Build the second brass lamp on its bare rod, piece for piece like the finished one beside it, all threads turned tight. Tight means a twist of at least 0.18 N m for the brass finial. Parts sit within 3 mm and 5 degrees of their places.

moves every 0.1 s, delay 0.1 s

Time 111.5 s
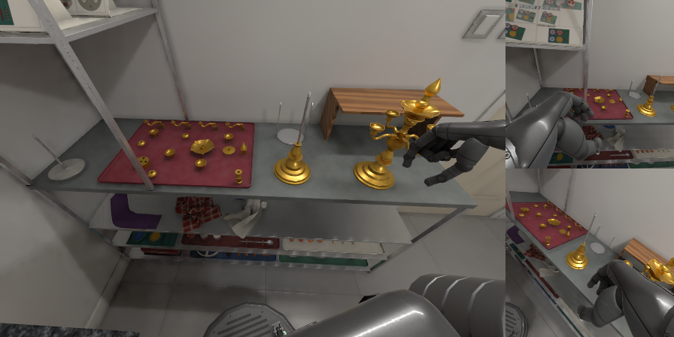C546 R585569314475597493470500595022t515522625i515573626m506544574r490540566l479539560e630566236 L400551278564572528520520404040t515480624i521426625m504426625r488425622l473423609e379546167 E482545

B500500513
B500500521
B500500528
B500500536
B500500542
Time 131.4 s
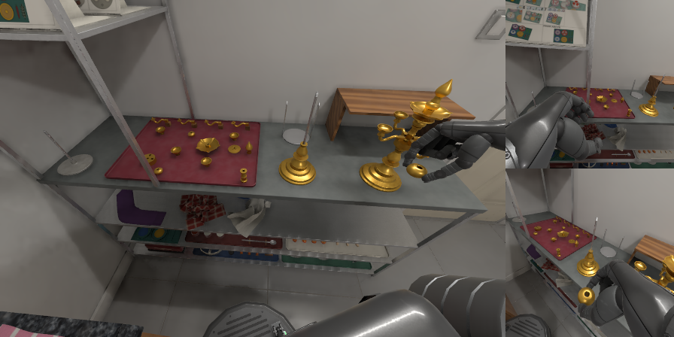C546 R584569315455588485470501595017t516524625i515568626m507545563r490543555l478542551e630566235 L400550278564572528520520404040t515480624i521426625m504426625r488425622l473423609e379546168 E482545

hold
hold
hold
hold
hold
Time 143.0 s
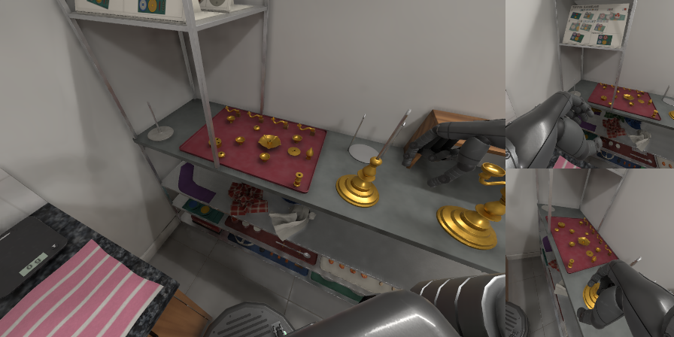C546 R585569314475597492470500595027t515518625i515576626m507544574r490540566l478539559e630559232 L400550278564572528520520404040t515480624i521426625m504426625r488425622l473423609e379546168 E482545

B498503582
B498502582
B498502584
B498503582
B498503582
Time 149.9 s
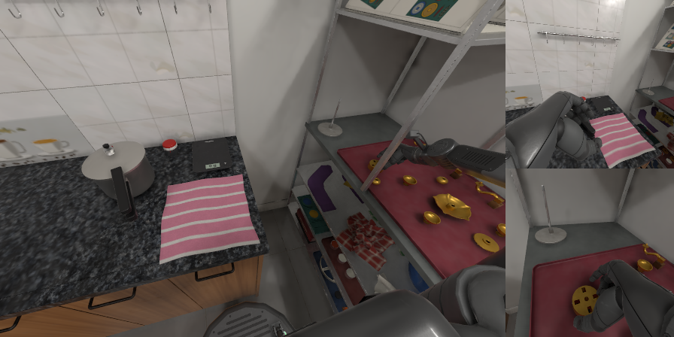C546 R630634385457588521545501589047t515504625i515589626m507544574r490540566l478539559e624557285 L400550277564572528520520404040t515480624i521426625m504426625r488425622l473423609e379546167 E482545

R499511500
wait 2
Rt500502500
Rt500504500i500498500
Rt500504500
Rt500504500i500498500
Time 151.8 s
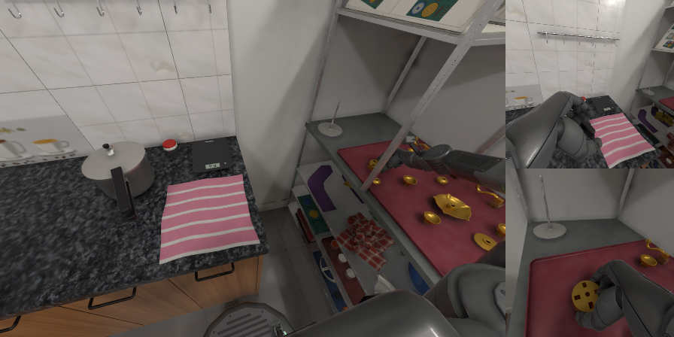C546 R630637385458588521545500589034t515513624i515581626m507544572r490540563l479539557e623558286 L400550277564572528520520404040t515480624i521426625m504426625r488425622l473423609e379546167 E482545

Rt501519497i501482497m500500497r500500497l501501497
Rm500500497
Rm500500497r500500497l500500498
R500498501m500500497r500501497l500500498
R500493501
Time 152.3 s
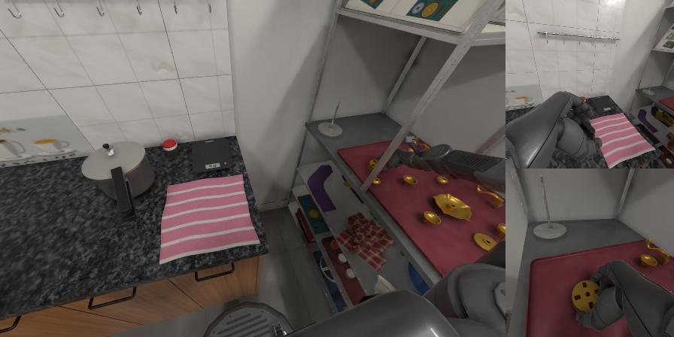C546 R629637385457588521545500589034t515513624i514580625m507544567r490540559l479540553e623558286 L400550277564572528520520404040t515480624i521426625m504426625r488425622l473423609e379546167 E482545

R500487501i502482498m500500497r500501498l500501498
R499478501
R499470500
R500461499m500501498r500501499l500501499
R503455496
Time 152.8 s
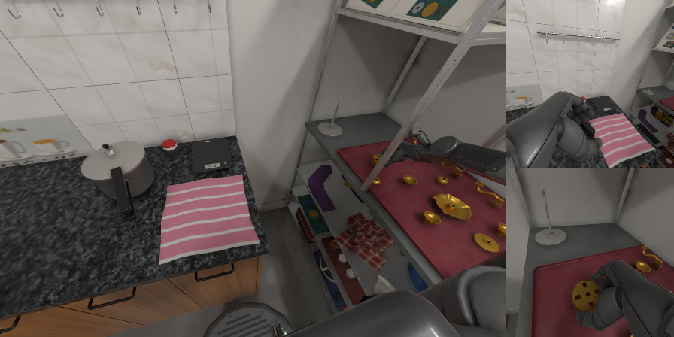C546 R630625385458588521545500589034t514514624i514581626m507544564r490541557l478541551e626556281 L400550277564572528520520404040t515480624i521426625m504426625r488425622l473423609e379546166 E482545

R511459488
R519467478r499501499l500501500
R526473470e509506467 Le500500500
R529476465
R528475463500498501500
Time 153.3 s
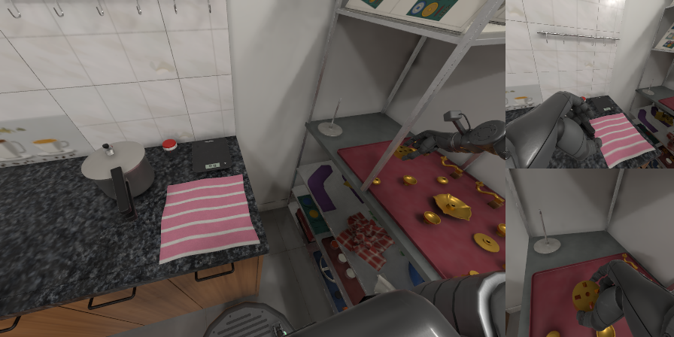C546 R641608372458588521545500589034t514514624i515581626m507545563r490542556l478542551e631557265 L400550277564572528520520404040t515480624i521426625m504426625r488425622l473423609e379545167 E482545

R526471463500496501500
R520467464500494500500
R516464464500492500500
R511460465500491500500
R506459466500489500500
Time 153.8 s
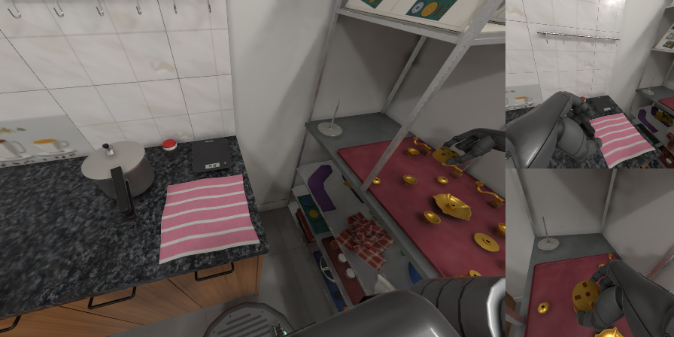C546 R652591352455588517536500593034t514514624i515581626m507545563r490542556l478542551e632559252 L400550277564572528520520404040t515480624i521426625m504426625r488425622l473423609e379546167 E482545

R497460466500488500500
R486463467499487500500
R472470471499486500500e499504485
R460477474500486501500
R452485479500487501500
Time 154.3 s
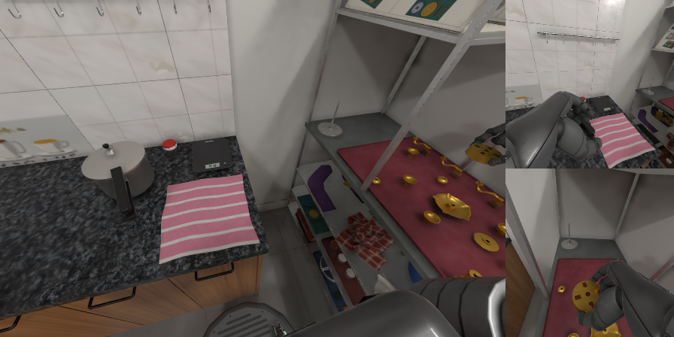C546 R642575335453588507514500599034t514514624i515581626m507545563r490542556l478542551e631560243 L400550278564572528520520404040t515480624i521426625m504426625r488425622l473423609e379545167 E482545

R448490482499488500500
R447492484499488500500
R445493484500488501500
R445493484500489501500e497507488
R446493484499489501500
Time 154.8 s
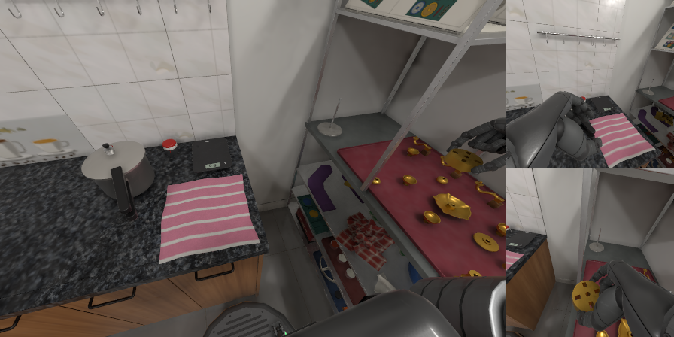C546 R616572325453588497493500600034t514514624i515581626m507545563r490542556l478542551e630563234 L400550278564572528520520404040t515480624i521426625m504426625r488425622l473423609e379545167 E482545

R447493485499488501500
R448493485499489501500
R449493485500490501500
R454494486500490501500e500504501
R466495490500492501500
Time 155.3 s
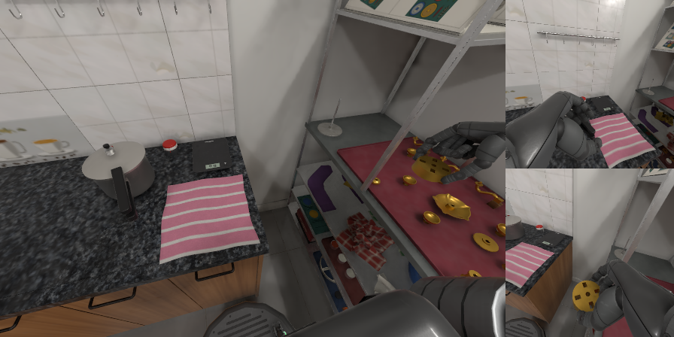C546 R590569316454588488474500597034t514514624i515581626m507545563r490542556l478542551e630563232 L400550278564572528520520404040t515480624i521426625m504426625r488425622l473423609e379545167 E482545

R479496495
R490496499499498501500
hold
hold
R499499501500500500500
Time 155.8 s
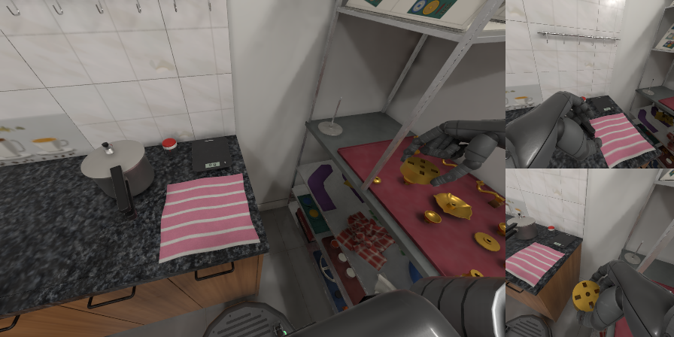C546 R585567314454588485470501596034t514514624i515581626m507545563r490542556l478542551e630563233 L400549277564572528520520404040t515480624i521426625m504426625r488425622l473423609e379545167 E482545

hold
Rt503518497r500501500
B500500496
B500500489
B500499481
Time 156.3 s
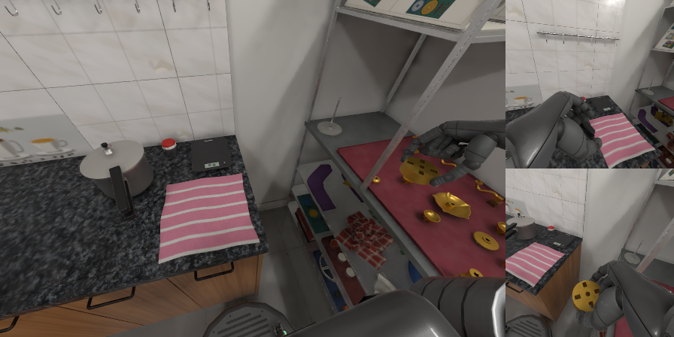C546 R585568314454588485470500596034t515514624i515581626m507545563r490543556l478542551e630563233 L400549277564572528520520404040t515480624i521426625m504426625r488425622l473423609e379545167 E482545

B501498473
B501498465
B500499458
B500498451
B501498445
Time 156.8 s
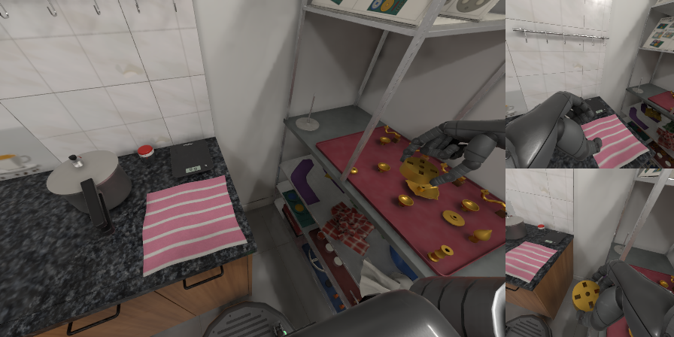C546 R585568314454588485470501596034t515514624i515581626m507545563r490543556l478542551e630563233 L400549277564572528520520404040t515480624i521426625m504426625r488425622l473423609e379545167 E482545

B501497439
B501497433
B501497429
B501497425
B501497423
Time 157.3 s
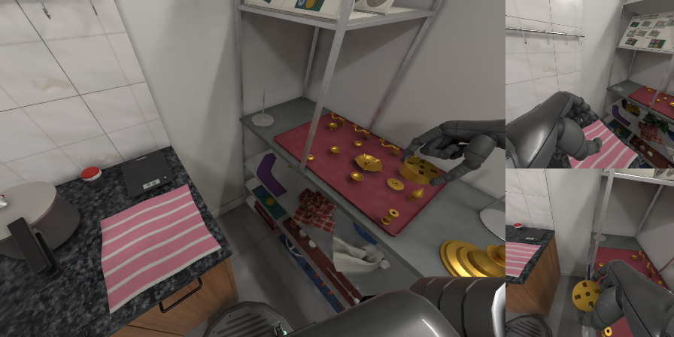C546 R585568314454588485470500596034t515514624i515581626m507545563r490543556l478542551e630563233 L400549277564572528520520404040t515480624i521426625m504426625r488425622l473423609e379545167 E482545

B501497420
B501496417
B501496417
B501496418
Rt501518498 B501497418
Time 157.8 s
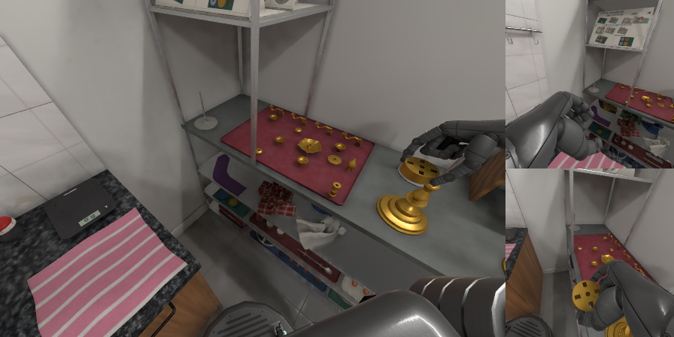C546 R585568314454588485471500596034t515514624i515581626m507545563r490543556l478542551e630563233 L400549277564572528520520404040t515480624i521426625m504426625r488425622l473423609e379545167 E482545

B501497420
B501497423
B501497425
B501497428
B501497434
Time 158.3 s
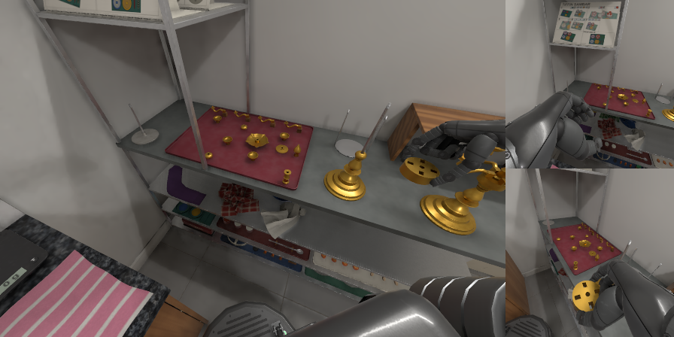C546 R585568314454588486471500596034t514514625i515581626m507545563r490543556l478542551e630563233 L400550277564572528520520404040t515480624i521426625m504426625r488425622l473423609e379545167 E482545

B501497440
B501498446
B501498452
B501498458
B501498465
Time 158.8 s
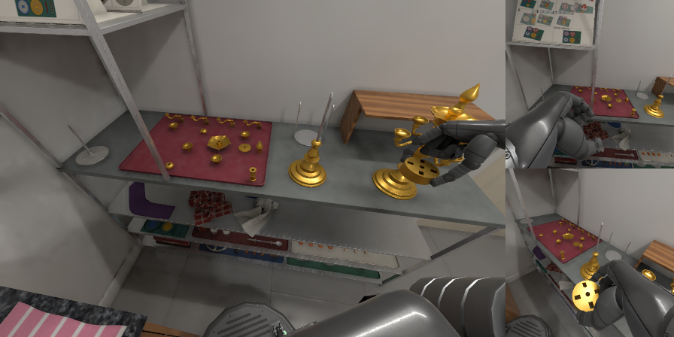C546 R585568314454588486471500596034t514514625i515581626m507545563r490543556l478542551e630563233 L400550277564572528520520404040t515480624i521426625m504426625r488425622l473423609e379545167 E482545

B500499474
B500499482
B500500489
hold
hold
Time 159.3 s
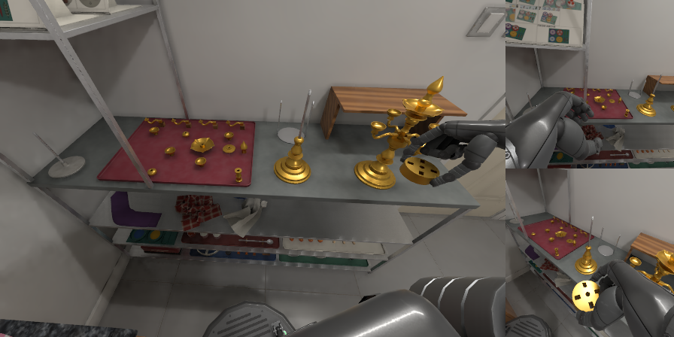C546 R585568314454588486471500596034t514514625i515581626m507545563r490543556l478542551e630563233 L400549277564572528520520404040t515480624i521426625m504426625r488425622l473423609e379545167 E482545

hold
hold
R497497506500501500500
R492494512500502500500
R486490522500504500500
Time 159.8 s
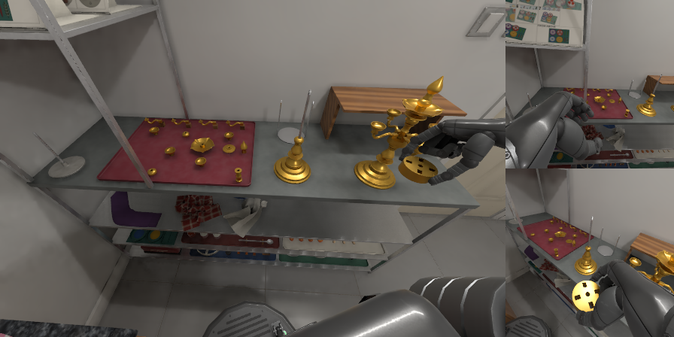C546 R583567316454588486472500596034t514514625i515581626m507545563r490543556l478542551e630562235 L400549277564572528520520404040t515480624i521426625m504426625r488425622l473423609e379545167 E482545

R481488531500506500500
R477485538500508500500
R474484541500509500500
R473483541500509500500
R473483542501509500500
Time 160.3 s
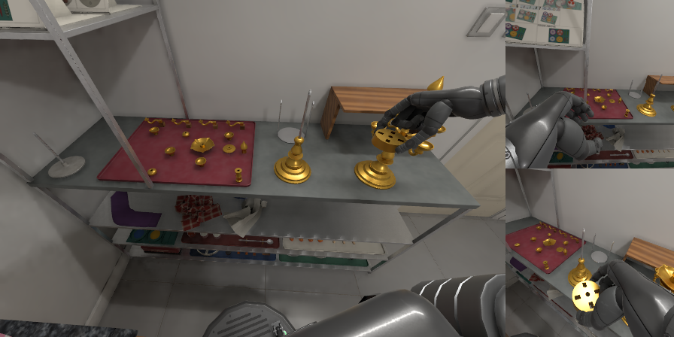C546 R571560336452588492485501599034t514514625i515581626m507545563r490543556l478542551e632554255 L400550277564572528520520404040t515480624i521426625m504426625r488425622l473423609e379545167 E482545

R474483542501509500500
R473483542500509500500
R473483542500509500500
R473483542501509499500
R476485539501509499500
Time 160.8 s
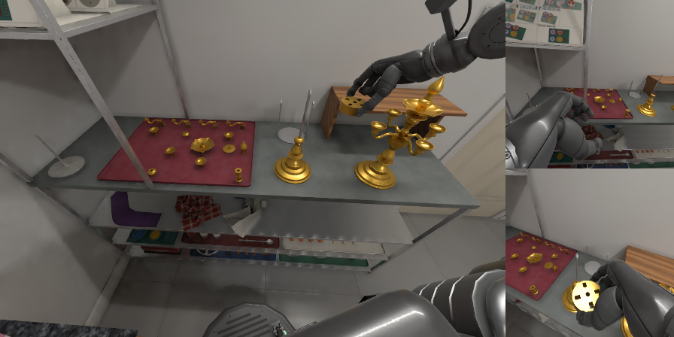C547 R558552358452588500501501600034t514514625i515581626m507545563r490543556l478542551e625550283 L400549277564572528520520404040t515480624i521426625m504426625r488425622l473423609e379545167 E482545

R478488535501508500500e479492536
R480494531500507500500e482492528
R482500528500506500500
R483504527501506500500
R484504526501506500500
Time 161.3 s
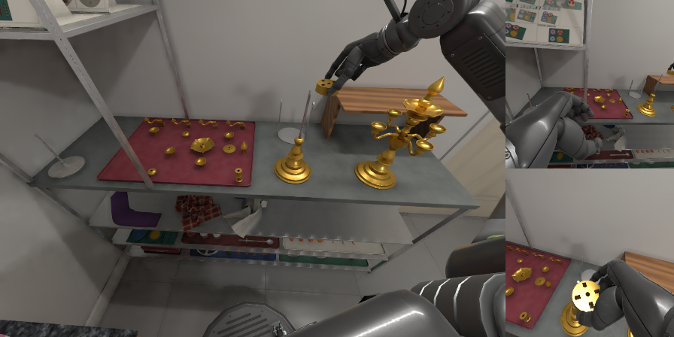C547 R548550375452588506514501599034t514514625i515581626m507545563r490543556l478542551e616548299 L400550277564572528520520404040t515480624i521426625m504426625r488425622l473423609e379545166 E482545

R487503520
R491502514500503500500
R496500507
hold
hold
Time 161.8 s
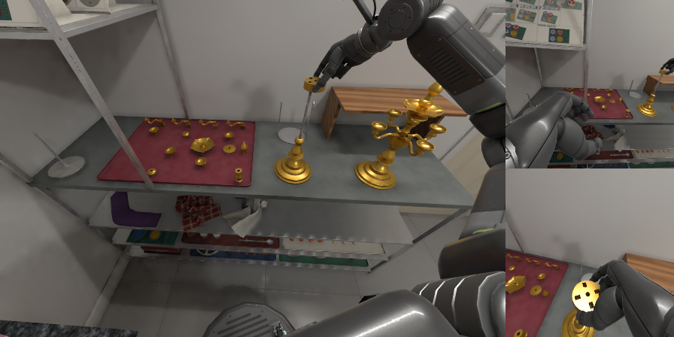C547 R544552381453588508518501598034t514514625i515581626m507545563r490543556l478542551e612547304 L400550277564572528520520404040t515480624i521426625m504426625r488425622l473423609e379545166 E482545

hold
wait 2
R501498500
R501498499
hold
hold
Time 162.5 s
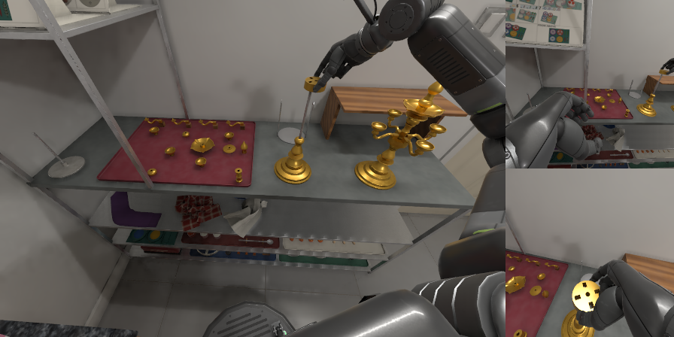C547 R544552381453588508518501598034t514514625i515581626m507545563r490543556l478542551e612547304 L400550277564572528520520404040t515480624i521426625m504426625r488425622l473423609e379545166 E482545

hold
R498499501
R495501502500500499500
R495503502
R497504502
R498504501
